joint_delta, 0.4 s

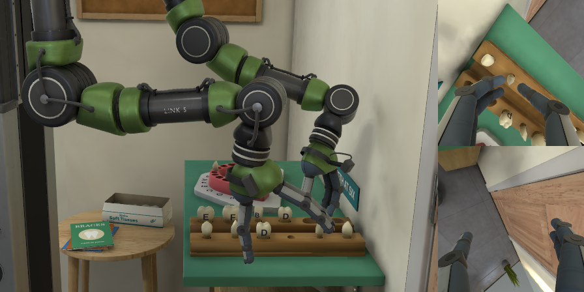R joints 6 -4 101 0 -107 0, 488 -264 169, 50 -5 -87, 86 -9 50, 126, tips 0 -75 146, 12 74 147, -12 74 147. L joints -12 27 48 32 -95 52, 563 63 98, 8 -1 -100, -71 -70 -5, 20, tips 0 19 145, 12 -18 147, -12 -18 147. Torso joints 845. Base. Camera 473 -1195 581, -10 96 -27, 99 11 2

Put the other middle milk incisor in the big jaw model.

Ri500500500m500500500 L513549348538591472493t500496500i500504500m500505500 B500500500
